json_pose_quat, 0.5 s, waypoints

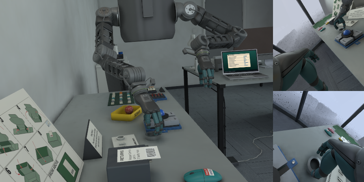R 703 -75 39, 0 0 -100, 93 36 0, 58, tips 15 10 125, 24 83 125, 6 83 125, -10 40 66. L 400 224 132, 1 0 -100, -100 -1 -1, 88, tips 15 5 124, 24 -98 125, 6 -99 125, -10 -40 66. Base. Camera 1637 -165 391, -98 4 -21, 6 100 -8
{"right": {"position": [0.703, -0.075, 0.039], "rotation": [0.002, -0.565, -0.825, 0.001], "gripper": 0.058, "thumb": [0.015, 0.010, 0.125], "index": [0.024, 0.083, 0.125], "middle": [0.006, 0.083, 0.125], "ring": [-0.010, 0.040, 0.066]}, "left": {"position": [0.400, 0.224, 0.132], "rotation": [0.003, -0.710, 0.704, -0.001], "gripper": 0.088, "thumb": [0.015, 0.005, 0.124], "index": [0.024, -0.098, 0.125], "middle": [0.006, -0.099, 0.125], "ring": [-0.010, -0.040, 0.066]}, "base": [0.000, 0.000, 0.000]}

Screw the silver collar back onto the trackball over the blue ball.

{"right": {"position": [0.703, -0.075, 0.037], "rotation": [0.001, -0.565, -0.825, 0.001], "gripper": 0.071, "thumb": [0.015, 0.003, 0.125], "index": [0.024, 0.090, 0.125], "middle": [0.006, 0.091, 0.125]}, "left": {"position": [0.400, 0.225, 0.132], "index": [0.024, -0.099, 0.125], "middle": [0.006, -0.100, 0.125]}}
